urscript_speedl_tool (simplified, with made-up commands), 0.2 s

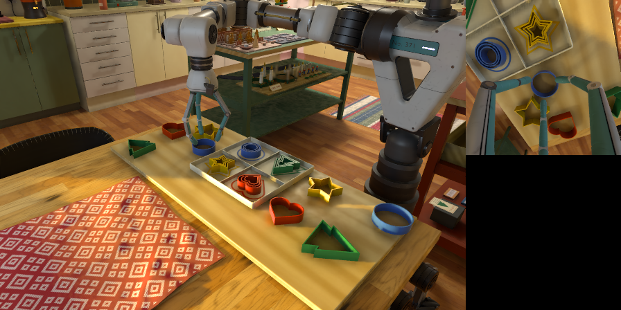R -80 442 877, 0 100 0, -98 0 19, 61, tips 0 -37 200, 32 18 200, -32 19 200. Base. Camera 503, 0 50 87, 100 -1 0

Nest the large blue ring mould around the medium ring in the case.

speedl(in_tool([0.000, 0.003, 0.004, 0.00, 0.00, 0.00]), a=5)
rq_move(166)
set_thumb([0.000, 0.000, 0.000])
set_index([0.000, 0.000, 0.000])
set_middle([0.000, 0.000, 0.000])
set_base([0.000, 0.000, 0.00])
